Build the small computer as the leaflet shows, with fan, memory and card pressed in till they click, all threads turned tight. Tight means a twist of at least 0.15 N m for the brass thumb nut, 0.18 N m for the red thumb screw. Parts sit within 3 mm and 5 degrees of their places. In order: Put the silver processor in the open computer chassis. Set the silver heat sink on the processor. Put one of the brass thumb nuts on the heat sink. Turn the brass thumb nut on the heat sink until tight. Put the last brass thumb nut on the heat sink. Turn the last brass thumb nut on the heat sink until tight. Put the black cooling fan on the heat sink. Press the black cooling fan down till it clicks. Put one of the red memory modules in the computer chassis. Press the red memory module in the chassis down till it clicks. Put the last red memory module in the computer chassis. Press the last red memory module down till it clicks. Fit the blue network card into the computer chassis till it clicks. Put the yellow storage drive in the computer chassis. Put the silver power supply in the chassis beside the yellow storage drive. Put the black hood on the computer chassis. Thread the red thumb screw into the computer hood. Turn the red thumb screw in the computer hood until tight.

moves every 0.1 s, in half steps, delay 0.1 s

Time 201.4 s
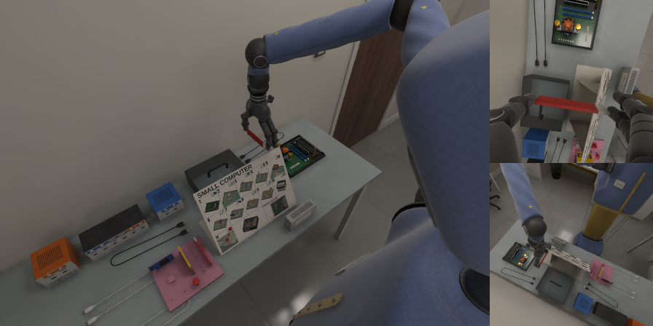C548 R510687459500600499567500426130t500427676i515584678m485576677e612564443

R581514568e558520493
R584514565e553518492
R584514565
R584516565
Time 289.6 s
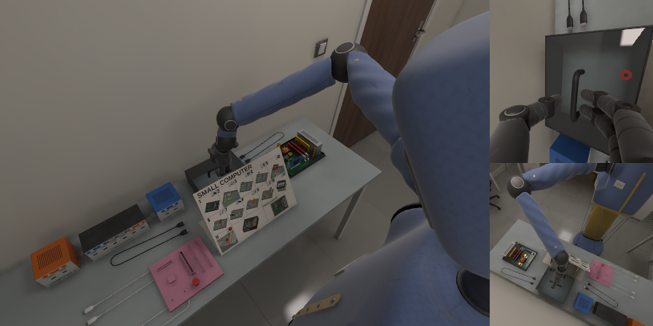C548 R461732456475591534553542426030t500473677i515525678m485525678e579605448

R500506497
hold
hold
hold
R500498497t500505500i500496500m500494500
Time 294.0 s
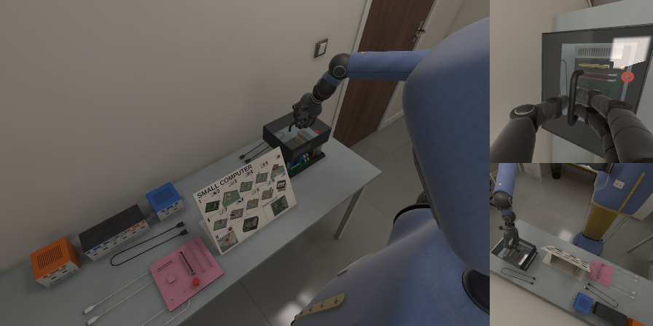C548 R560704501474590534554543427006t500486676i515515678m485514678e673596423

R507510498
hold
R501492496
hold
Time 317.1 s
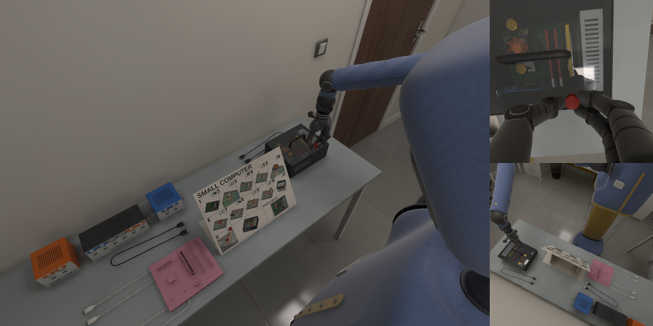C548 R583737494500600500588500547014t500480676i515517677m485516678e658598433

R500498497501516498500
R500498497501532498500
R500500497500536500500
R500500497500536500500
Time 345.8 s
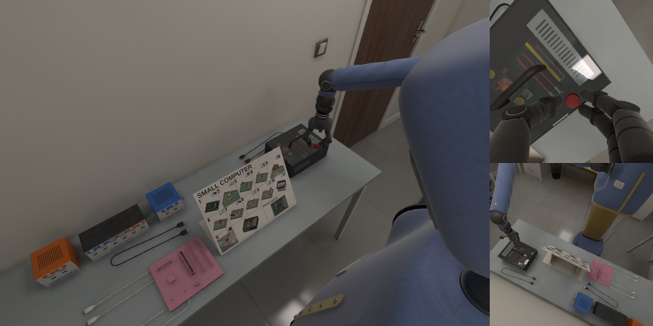C548 R583737494501600500600499495027t500474677i515524678m485524678e658601432

R499496494500406500500
R498494496500414500500
R501496496498436499500
R501496498500462500500
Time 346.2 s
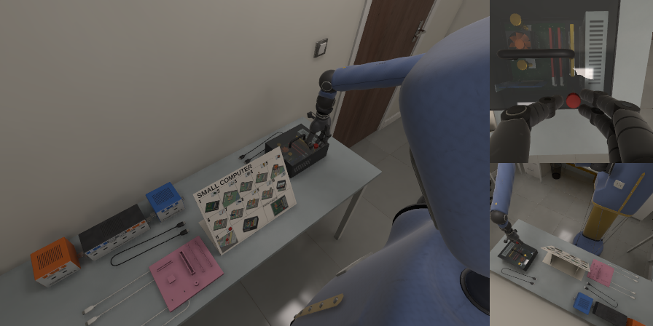C548 R583736493500600500582499558027t500474677i515524678m485524678e658599432

R500498497500484500500
R501498496500496500500
hold
hold
R500494497500504500500t500504500i500498500m500497500
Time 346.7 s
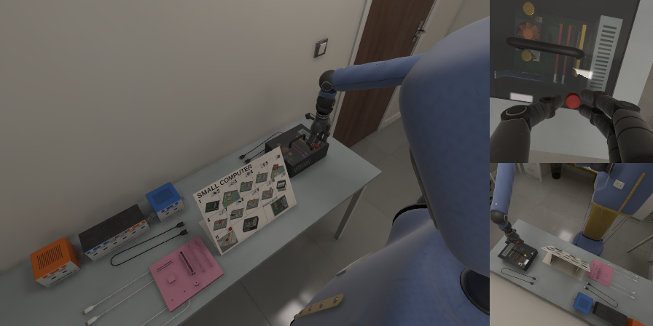C548 R583737494500600500574500567027t500474677i515524678m485524678e658599432

R500494497500510500500t500506500i500495500m500495500
R498496499500522500500t500506500m500495500
R498496499500536500500t500506500i500495500m500494500
R498496499500560500500t500501500i500495500e493506502
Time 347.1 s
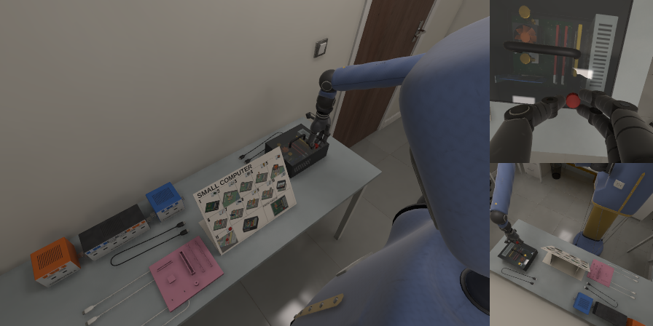C548 R583736494500600500580500560019t500479677i515521678m485520678e658599432

R500496497500582500500t500503499i500499500m500498499
R500496497502592501500t500506497i500498499m500496498
R500498497502594501500t500510496i500496498m500494497
R501496498500594500500i500494497e495508503
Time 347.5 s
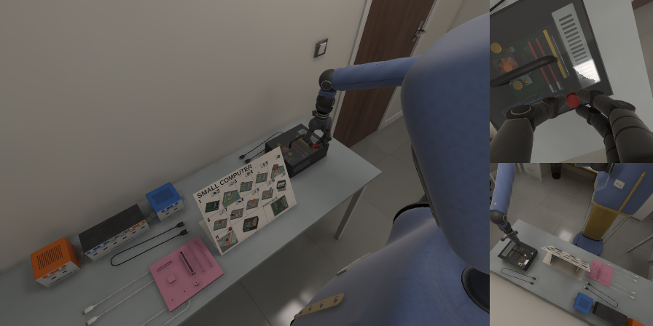C548 R583736494500600500600500509016t500480677i515519678m485518678e658601432

R501496498500594500500t500510497i500494498m500494498
R500496497501594498500
R503494497501594498500
R503496497500594500500e496508502
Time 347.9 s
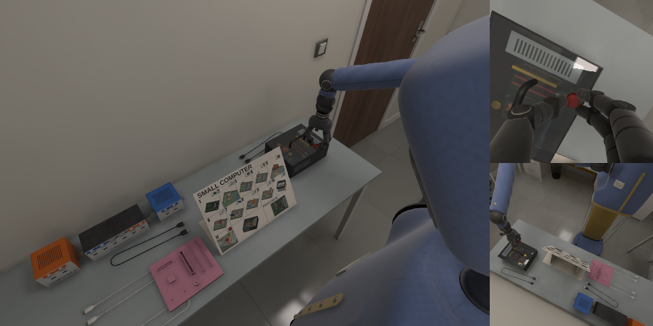C548 R583737495500600500581500441014t500482677i515519678m485518678e659602432

R503496497500594500500
R501496496500594500500
R502496494500594500500
R502496494500594500500e496506502
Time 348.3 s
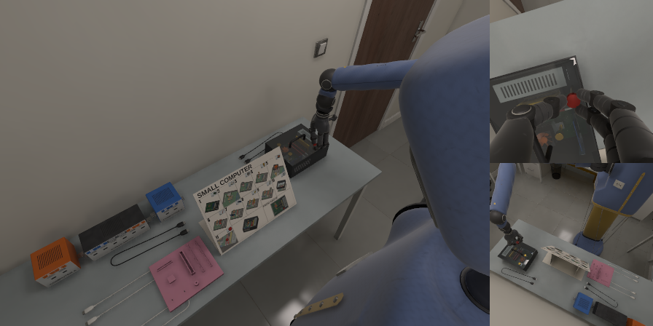C548 R583737495500600500522500402014t500481677i515518678m485517678e659604431

R502496494500594500500
R502496494500594500500
R501496493500594500500
R501496493500594500500
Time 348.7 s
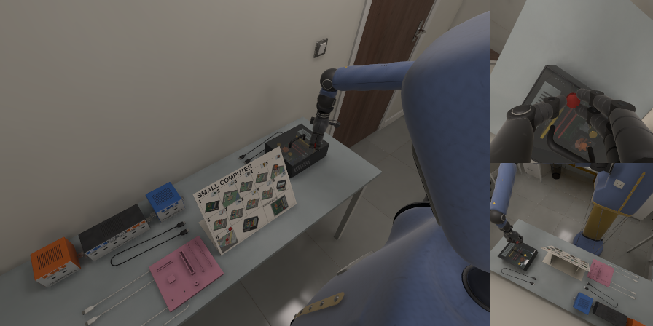C548 R584737495500600500461500408014t500481677i515518678m485517678e660605431

R501496493500594500500e496504502
R499496492500594500500
R499496492500594500500
R498494493500594500500
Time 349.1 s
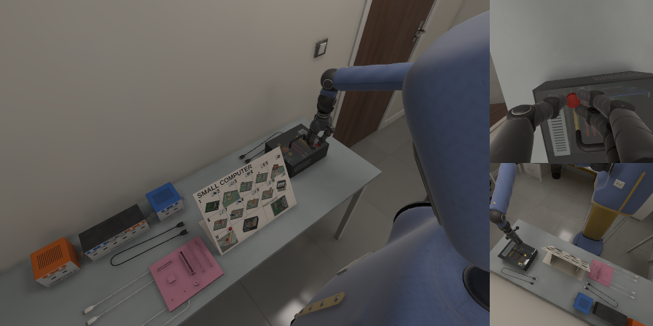C548 R584737495500600500407500464014t500481677i515518678m485517678e661607430

R498496493500594500500
R496496492502594501500
R496494492502594501500e499506502
R497494495500594500500e496504502
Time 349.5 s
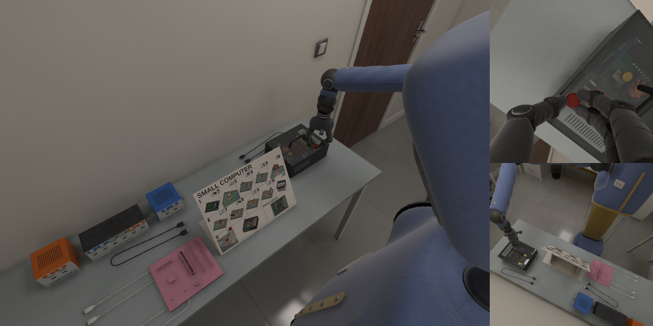C548 R584737494500600500406500535014t500481677i515518678m485517678e662609430

R494494495500594500500
R494496495500594500500
R495496496502594501500
R495496496502594501500e496504502
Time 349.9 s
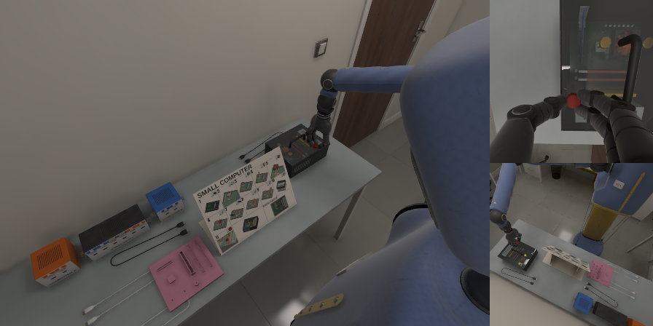C548 R584737493501600500452500588014t500482677i515519678m485518678e662610430

R495494496500594500500
R496494499500586500500
R497494497502564501500
R497494497502540501500
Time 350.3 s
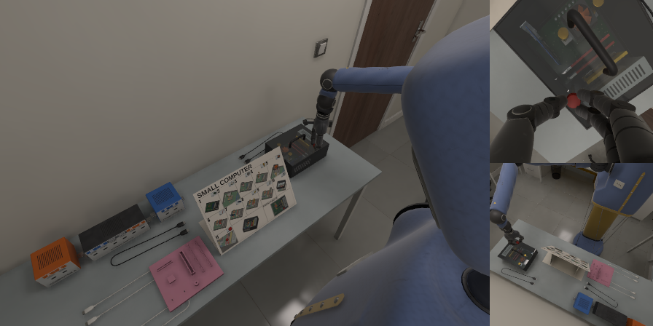C548 R583737493500600500512500599014t500482677i515519678m485518678e662611430

R498494499500518500500
hold
hold
Rt500506498i500496499m500496499
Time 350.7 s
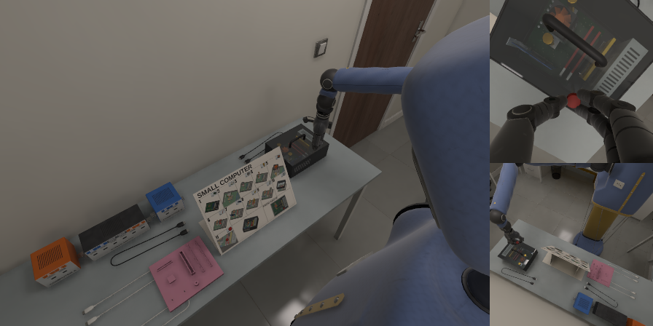C548 R583737493500600500537500593014t500482677i515519678m485518678e662612429

R500496497502494501500t500501500i500499500m500499500
R500496497502480501500t500499500i500501500m500501500
R500496497500466500500t500498500i500502500m500503500
R500496497500444500500t500497500i500504500m500504500e493496505
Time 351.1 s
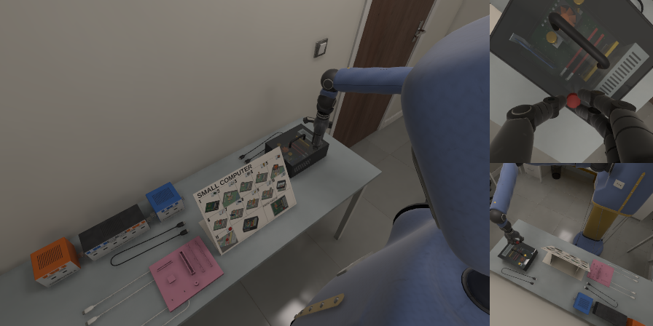C548 R583737493500600500528500596016t500480677i515520678m485519678e663612429

R500496497500424500500t500493500i500505500m500506500
R503496497500414500500t500494499i500503500m500505500
R503496497500408500500t500497499m500502500
R503496497500406500500e493494505
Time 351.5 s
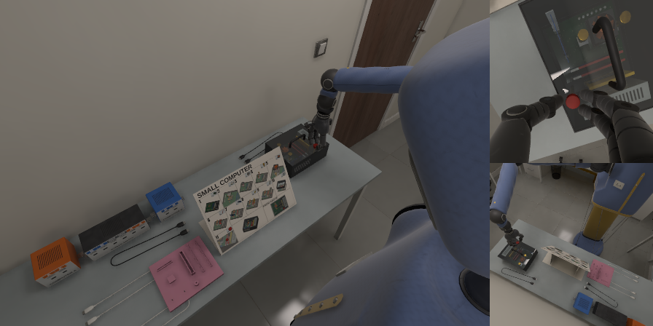C548 R583737493500600500471500596028t500474677i515524678m485524678e663611429

R501496498501406498500
R500496500501406498500
R501496498498406499500
R501496498498404499500e492494504
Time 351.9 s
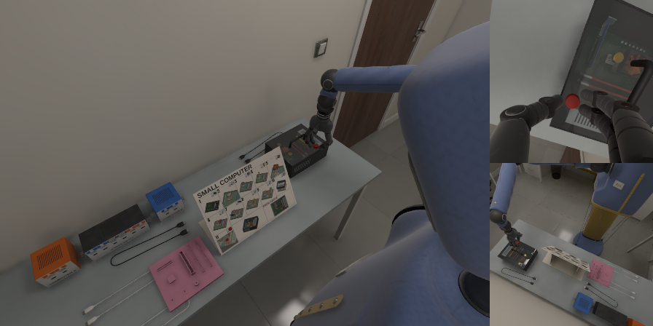C548 R584737494500600500420500560027t500474677i515524678m485524678e662609430

R500496500500404500500
R498496499500404500500
R500498497500406500500e489496507
R498496499500406500500
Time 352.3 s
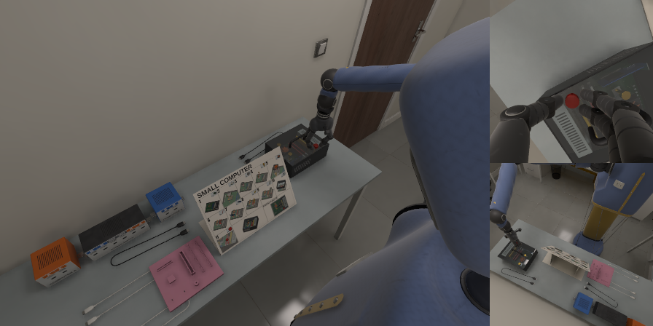C548 R584737494500600500401500483027t500474677i515524678m485524678e661608430

R498496499500406500500
R498496499500406500500
R498496499500404500500e489492507
R498496499500404500500
